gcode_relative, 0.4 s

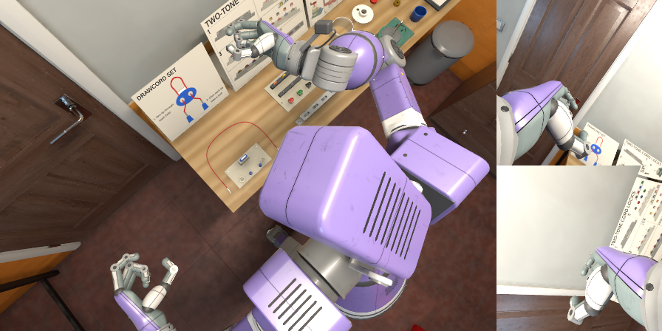R 518 -64 548, 59 81 5, 74 -52 -42, 29, tips 16 14 111, 16 73 108, 6 44 74, -10 40 66. L 312 336 465, 56 -76 -33, -83 -54 -16, 29, tips 16 -14 111, 16 -73 108, 6 -43 75, -10 -40 66. Base. Camera 229 145 1038, 14 -13 -98, -68 -73 0

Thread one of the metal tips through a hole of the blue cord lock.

T1 G91 G1 X-7.5 Y-7.5 Z-64.0 A24.1 B16.5 C-0.2 S9.6
T1 M100 (thumb) 1.9 14.3 -0.1
T1 M100 (index) 1.1 -6.6 0.6
T2 G91 G1 X14.7 Y-39.4 Z-50.2 A17.7 B-4.1 C-12.0 S9.6
T2 M100 (thumb) 1.9 -14.1 -0.1
T2 M100 (index) 1.1 6.6 0.6
